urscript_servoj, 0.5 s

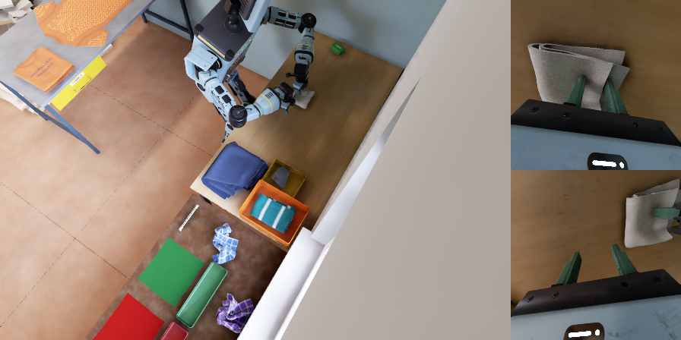R joints 103 28 -88 99 80 -77 69, 499 -56 107, 8 20 -98, -6 98 20, 56. L joints 99 33 -96 103 69 -83 72, 477 146 32, 8 8 -99, 1 100 8, 36. Torso joints 439. Base. Camera 958 -1069 1725, -23 31 -92, 84 54 -3
servoj([1.7896, 0.4812, -1.5317, 1.7354, 1.3899, -1.3356, 1.2037]) # right
rq_move(125) # right
servoj([1.7282, 0.5723, -1.6752, 1.7988, 1.2130, -1.4411, 1.2599]) # left
rq_move(172) # left
set_torso([0.439])
set_base([0.000, 0.000, 0.0000])

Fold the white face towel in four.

servoj([1.7326, 0.5364, -1.6817, 1.7824, 1.2100, -1.4743, 1.2867]) # left
rq_move(198) # left
set_base([0.000, 0.000, -0.0001])
